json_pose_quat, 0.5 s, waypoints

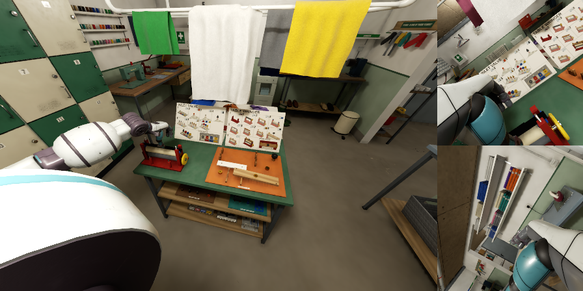R 396 -562 410, 91 39 15, 39 -92 3, 119, tips 21 -14 152, 30 130 154, 6 130 155. L 499 729 226, 16 11 -98, -91 -37 -19, 68, tips 21 -14 154, 30 -102 155, 5 -102 155. Base. Head 37 39. Camera 132 52 750, 62 47 -63, 61 -79 0
{"right": {"position": [0.396, -0.562, 0.410], "rotation": [0.139, -0.637, -0.142, -0.745], "gripper": 0.119, "thumb": [0.021, -0.014, 0.152], "index": [0.030, 0.130, 0.154], "middle": [0.006, 0.130, 0.155]}, "left": {"position": [0.499, 0.729, 0.226], "rotation": [0.093, -0.827, 0.553, -0.037], "gripper": 0.068, "thumb": [0.021, -0.014, 0.154], "index": [0.030, -0.102, 0.155], "middle": [0.005, -0.102, 0.155]}, "base": [0.000, 0.000, 0.000], "head": [0.653, 0.679]}

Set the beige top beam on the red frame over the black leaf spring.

{"right": {"position": [0.396, -0.562, 0.411]}, "left": {"position": [0.535, 0.537, 0.201], "rotation": [0.176, -0.817, 0.542, -0.089], "gripper": 0.072, "thumb": [0.021, -0.012, 0.154], "index": [0.030, -0.104, 0.155], "middle": [0.005, -0.105, 0.155]}, "head": [0.651, 0.679]}
